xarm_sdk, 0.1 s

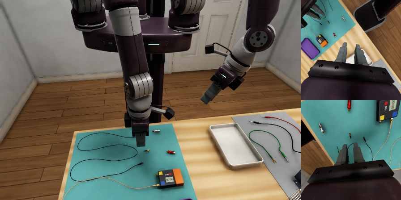R 424 43 64, 0 0 -100, 99 13 -1, 20. L 334 260 186, -5 -39 -92, -79 58 -20, 26. Camera 820 98 552, -78 -4 -62, -6 100 0
right.set_servo_cartesian([424.1, 43.5, 64.0, -179.7, 0.2, 97.3])
right.set_gripper_position(181)
left.set_servo_cartesian([333.8, 260.2, 186.2, -167.6, -19.6, -130.9])
left.set_gripper_position(236)

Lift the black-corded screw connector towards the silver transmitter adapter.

right.set_servo_cartesian([424.3, 43.6, 63.9, -179.7, 0.2, 97.4])
left.set_servo_cartesian([337.0, 251.0, 177.9, -171.8, -24.6, -110.3])
